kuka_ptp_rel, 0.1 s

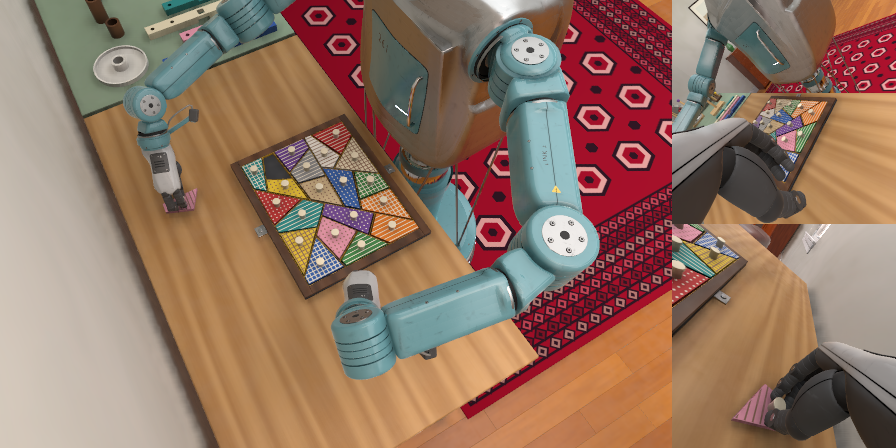R joints 73 7 -58 33 84 -61 -58, 635 -68 24, 0 0 -100, 34 94 0, 9, tips 15 33 125, 21 58 126, 4 55 126. L joints 92 64 -83 73 123 -101 -102, 450 398 182, 0 0 -100, 42 91 0, 25, tips 15 -27 125, 21 -67 126, 4 -66 126. Torso joints 287. Base. Camera 614 622 986, -22 -42 -88, -87 49 -1

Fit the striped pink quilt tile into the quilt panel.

R: GRIP(0.0)
R: SET_thumb({thumb_x 0.7, thumb_y 4.4, thumb_z -0.3})
R: SET_index({index_x 0.1, index_y -4.6, index_z -0.4})
R: SET_middle({middle_x 0.0, middle_y 4.1, middle_z -0.9})
L: GRIP(25.0)
